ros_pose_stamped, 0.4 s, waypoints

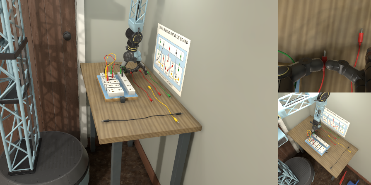R 599 111 28, 4 26 -96, 99 13 8, 3, tips 0 -15 158, 30 104 173, 0 12 160, -30 102 173. Camera 265 -1342 616, 24 86 -44, 97 -23 8
pose: {position: {x: 0.5988, y: 0.1108, z: 0.0280}, orientation: {x: -0.651, y: -0.747, z: -0.115, w: 0.071}}
gripper: {position: 0.0032}
thumb: {thumb_x: 0.0000, thumb_y: -0.0149, thumb_z: 0.1582}
index: {index_x: 0.0303, index_y: 0.1042, index_z: 0.1726}
middle: {middle_x: 0.0000, middle_y: 0.0116, middle_z: 0.1605}
ring: {ring_x: -0.0303, ring_y: 0.1017, ring_z: 0.1731}

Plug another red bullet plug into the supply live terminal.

pose: {position: {x: 0.5981, y: 0.1177, z: 0.0298}, orientation: {x: -0.650, y: -0.747, z: -0.119, w: 0.069}}
gripper: {position: 0.0000}
thumb: {thumb_x: 0.0000, thumb_y: -0.0075, thumb_z: 0.1540}
index: {index_x: 0.0303, index_y: 0.1083, index_z: 0.1693}
middle: {middle_x: 0.0000, middle_y: 0.0003, middle_z: 0.1540}
ring: {ring_x: -0.0303, ring_y: 0.0948, ring_z: 0.1764}
